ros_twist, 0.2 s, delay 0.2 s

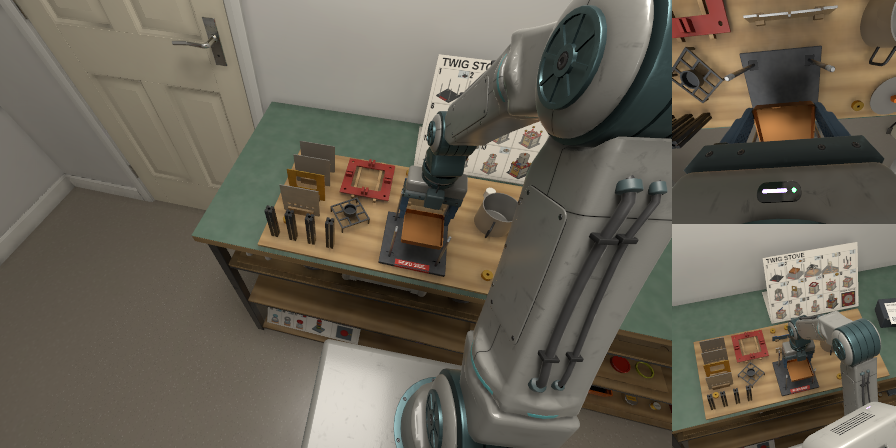R 461 58 129, -1 0 -100, -4 -100 0, 85. Camera -5 165 709, 57 11 -81, 19 -98 0

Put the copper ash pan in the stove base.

twist: {linear: {x: 0.000, y: 0.002, z: -0.065}, angular: {x: 0.00, y: 0.00, z: 0.00}}
gripper: {position: 0.079}
